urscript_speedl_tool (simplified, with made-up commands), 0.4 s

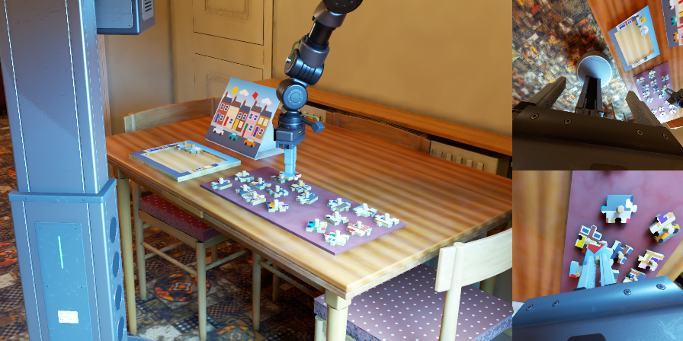R 98 574 1589, 1 100 0, -38 0 -92, 10. L -440 163 1730, 0 100 0, 100 0 -5, 110. Base. Camera 1420, 0 34 94, 100 -1 0

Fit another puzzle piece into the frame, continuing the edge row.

right: speedl(in_tool([-0.238, -0.171, -0.003, 0.00, -0.01, -0.07]), a=5)
right: rq_move(255)
left: speedl(in_tool([0.000, 0.000, 0.000, 0.00, 0.00, 0.00]), a=5)
left: rq_move(0)
set_base([0.000, 0.000, 0.000])
